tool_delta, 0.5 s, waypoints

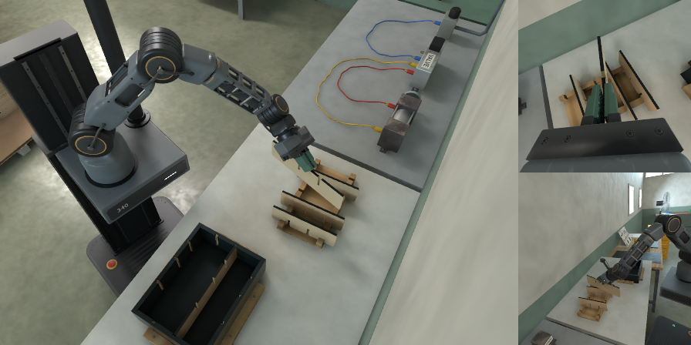R 145 888 667, 56 57 -60, -73 0 -68, 5. Base. Camera 1933, 0 81 59, 100 0 0

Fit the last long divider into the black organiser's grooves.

R497689493444500539495 B500500500
